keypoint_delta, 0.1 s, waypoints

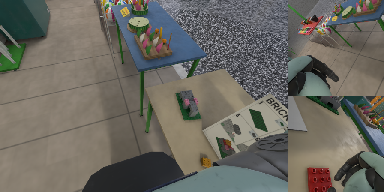R 629 572 283, 0 100 0, -71 0 71, 7, tips 14 25 91, 15 53 91, 5 36 62. L -464 195 87, 0 100 0, 0 0 -100, 28, tips 13 -11 104, 13 -67 105, 5 -37 62. Base. Camera 605, 2 83 56, 100 -3 0

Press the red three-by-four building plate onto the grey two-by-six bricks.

R499521502504500495497500501t500500500i499500500m500500500 L500500500499500505499500496i500500500m500500499 B500500500
